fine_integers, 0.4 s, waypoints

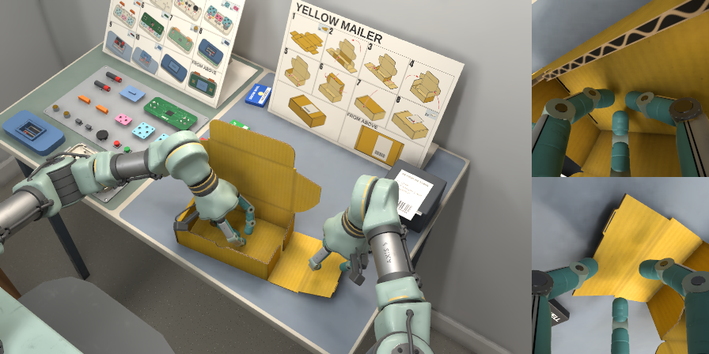R 568 -201 50, -4 25 -97, -17 95 25, 46, tips 0 -34 148, 26 15 147, -26 15 146. L 524 -9 21, 10 -46 -88, -16 87 -47, 14, tips 0 14 145, 13 -7 147, -14 -8 147. Base. Camera 24 -425 1015, 52 36 -78, 57 -82 0
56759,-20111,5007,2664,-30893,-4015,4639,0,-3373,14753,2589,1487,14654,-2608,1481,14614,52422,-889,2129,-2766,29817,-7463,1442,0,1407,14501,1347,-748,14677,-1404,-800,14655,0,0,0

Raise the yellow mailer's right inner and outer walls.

56139,-17129,7807,2700,-30681,-5009,2992,0,-2257,14452,2580,1483,14660,-2659,1528,14627,52252,-810,1225,-2805,29997,-7308,3062,0,3884,15221,1372,-776,14691,-1408,-754,14711,37,-21,5
